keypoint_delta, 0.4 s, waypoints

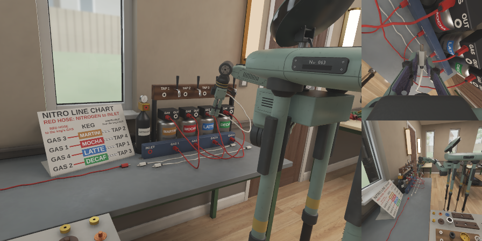R 200 272 1266, -13 97 22, 4 -21 98, 19. Base. Camera 1271, 1 25 97, 100 -5 0

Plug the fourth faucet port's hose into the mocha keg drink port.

R449511500533493546553498501 B500500500
